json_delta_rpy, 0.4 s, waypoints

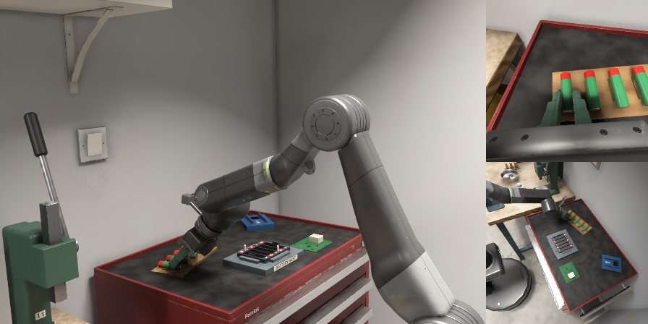R 724 7 31, 66 20 -72, 29 -96 0, 17. Base. Camera -187 872 492, 61 -77 -17, -79 -62 -3

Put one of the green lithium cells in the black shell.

{"arm": {"position": {"x": -14.1, "y": -13.2, "z": 48.3}, "rotation": {"roll": -0.3, "pitch": 0.9, "yaw": -1.7}, "grip": 0.00}, "base": {"forward": 0.1, "left": 0.0, "turn_left": 0.0}}
